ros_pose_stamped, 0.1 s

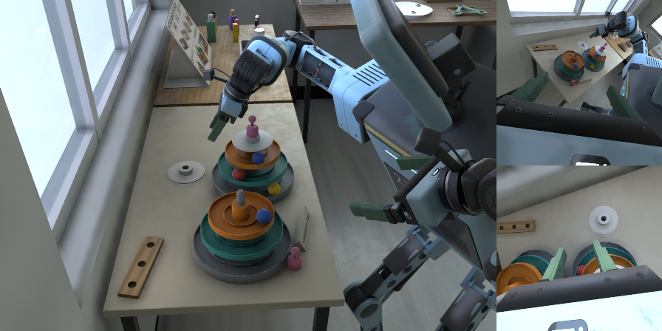R 444 -448 994, 44 -23 -87, -47 -88 0, 50. L 414 152 1212, 13 -85 -52, -94 -27 20, 110. Base. Camera 841 553 1649, -36 -73 -58, -89 46 -1
right_pose: {position: {x: 0.4441, y: -0.4482, z: 0.9935}, orientation: {x: 0.938, y: -0.233, z: 0.249, w: 0.062}}
right_gripper: {position: 0.0503}
left_pose: {position: {x: 0.4136, y: 0.1520, z: 1.2117}, orientation: {x: 0.723, y: -0.485, z: 0.335, w: 0.361}}
left_gripper: {position: 0.1100}
base: {forward: 0.0000, left: 0.0000, turn_left: 0.000}

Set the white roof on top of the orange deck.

right_pose: {position: {x: 0.4445, y: -0.4487, z: 0.9930}, orientation: {x: 0.938, y: -0.233, z: 0.249, w: 0.062}}
left_pose: {position: {x: 0.4138, y: 0.1512, z: 1.2114}, orientation: {x: 0.723, y: -0.485, z: 0.334, w: 0.361}}
base: {forward: -0.0035, left: -0.0328, turn_left: 0.000}
